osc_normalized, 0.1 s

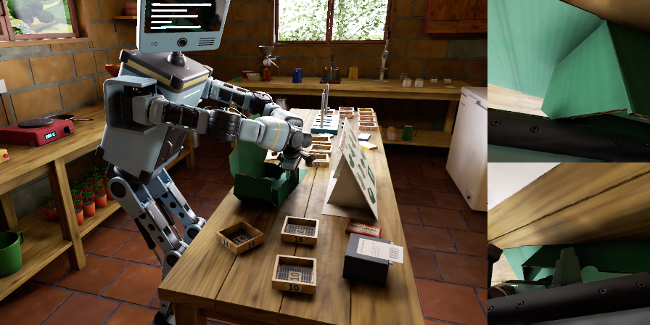R 579 -4 827, 7 32 -94, -18 -93 -33, 0. L 494 108 778, -46 8 -89, -14 -99 -1, 3. Base. Camera 713 -1303 1406, -24 90 -37, 97 25 -2

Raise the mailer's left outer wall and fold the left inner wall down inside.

[0.044, -0.050, 0.003, 0.011, 0.001, -0.002, 1.00, 0.000, 0.000, 0.000, 0.000, 0.000, 0.000, 0.91, 0.000, 0.000, 0.000]
